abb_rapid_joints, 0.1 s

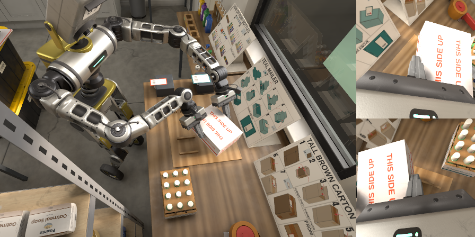R joints 78 7 -83 72 -141 90 93, 601 -36 182, 57 -25 -79, -46 -88 -6, 0. L joints 85 24 -91 56 -87 47 -2, 685 110 185, 49 -38 -79, -55 -83 6, 0. Torso joints 447. Base. Camera 637 -471 948, -18 52 -84, 92 38 4
T_ROB_R: MoveAbsJ [78.3,6.6,-83.0,72.3,-141.0,90.3,92.9], vmax, fine, tool0;
T_ROB_R: g_MoveTo 0.0;
T_ROB_L: MoveAbsJ [85.2,23.8,-91.5,55.8,-87.1,46.8,-2.0], vmax, fine, tool0;
T_ROB_L: g_MoveTo 0.0;
Set_torso [447.4];
Set_base [0.0,0.0,0.0];

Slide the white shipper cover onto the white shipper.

T_ROB_R: MoveAbsJ [78.3,6.1,-82.9,71.7,-141.0,89.8,92.9], vmax, fine, tool0;
T_ROB_L: MoveAbsJ [85.1,23.4,-91.5,56.1,-87.0,46.7,-1.6], vmax, fine, tool0;
Set_base [-0.3,0.0,-0.4];
